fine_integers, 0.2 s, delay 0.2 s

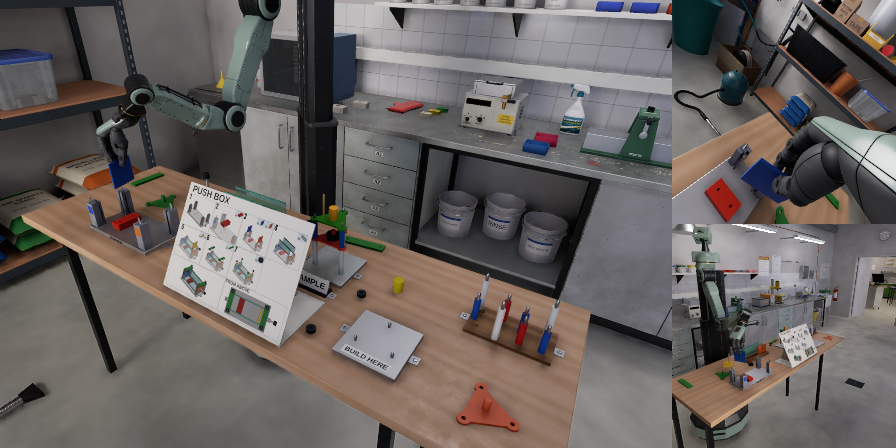R 591 247 225, 0 0 -100, 84 -55 0, 1, tips 20 44 149, 31 64 150, 8 65 150, -13 51 68. Base. Camera 260 1666 734, -24 -84 -49, -96 26 2
59129,24662,22546,27607,14963,-56,115,1962,4429,14879,3066,6411,14987,769,6497,14983,-1350,5106,6811,0,0,0

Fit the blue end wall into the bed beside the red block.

65007,23213,20828,29240,11450,135,0,2080,5545,14551,2893,5741,14817,735,6023,14764,-1346,5032,6873,3,0,-1
